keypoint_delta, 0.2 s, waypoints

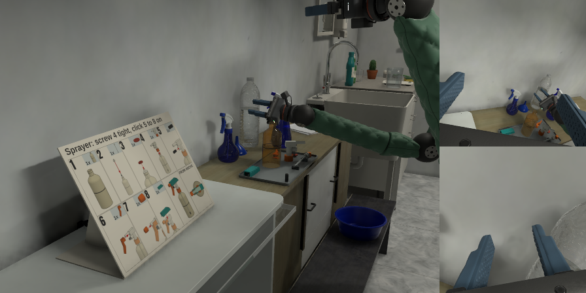R 139 334 1747, -91 -9 40, 37 -59 71, 46. L 256 -27 1059, -54 7 84, 84 -5 54, 110. Base. Camera 535, 0 28 96, 100 0 0

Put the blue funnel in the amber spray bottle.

R488549519499522456481561484 L500500500500500500500500500
